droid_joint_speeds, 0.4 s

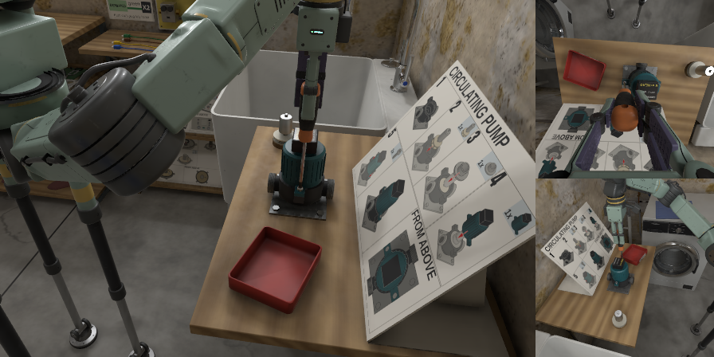R joints 26 113 -61 93 -63 115 -120, 625 190 237, -1 0 -100, -32 95 0, 31. Torso joints 603. Base. Camera 790 -364 511, -31 74 -60, 92 40 2

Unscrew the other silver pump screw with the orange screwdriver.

[0.15, 0.30, -0.23, -0.02, 0.26, -0.26, 1.65, 0.82, -0.002, 0.000, 0.000, 0.000]
